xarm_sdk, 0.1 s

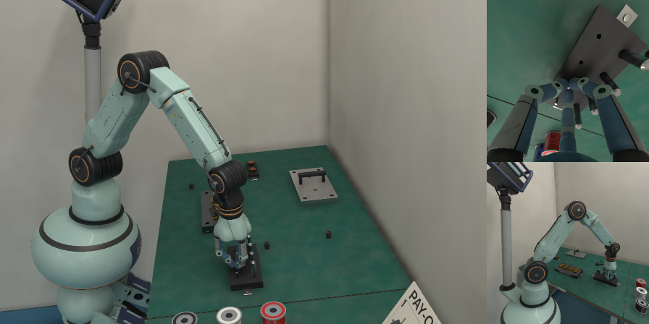R 355 -298 41, 0 0 -100, 100 3 0, 2, tips 0 -8 147, 9 5 147, -8 4 148. Base. Camera 369 -1341 817, 2 91 -42, 100 -6 -7
arm.set_servo_cartesian([354.7, -297.6, 41.2, -179.9, -0.1, 91.5])
arm.set_gripper_position(15)
arm.move_thumb(0.0, -8.5, 147.5)
arm.move_index(9.1, 5.2, 147.2)
arm.move_middle(-7.6, 4.4, 147.6)
base.move(0.0, 0.0, 0.0)

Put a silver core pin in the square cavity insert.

arm.set_servo_cartesian([354.8, -297.7, 41.0, -179.9, -0.1, 91.5])
arm.set_gripper_position(0)
arm.move_thumb(0.0, -5.1, 145.0)
arm.move_index(5.1, 2.7, 144.2)
arm.move_middle(-3.2, 1.9, 144.6)
base.move(-0.2, -0.1, 0.0)
